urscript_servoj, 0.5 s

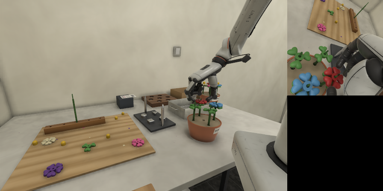R joints 77 17 118 22 72 -148, 273 -376 154, -1 0 -100, 91 42 0, 31, tips 22 30 158, 23 103 160, 9 62 105, -14 57 93, -30 56 83. Torso joints 582. Base. Camera 290 298 365, 37 -89 -27, -92 -38 -1
servoj([1.3480, 0.3036, 2.0513, 0.3769, 1.2634, -2.5823])
rq_move(197)
set_thumb([0.022, 0.030, 0.158])
set_index([0.023, 0.103, 0.160])
set_middle([0.009, 0.062, 0.105])
set_ring([-0.014, 0.057, 0.093])
set_little([-0.030, 0.056, 0.083])
set_torso([0.582])
set_base([0.000, 0.000, 0.0000])

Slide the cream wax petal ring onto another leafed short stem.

servoj([1.2944, 0.2235, 2.0662, 0.3779, 1.2795, -2.4949])
set_ring([-0.014, 0.058, 0.093])
set_little([-0.030, 0.055, 0.084])
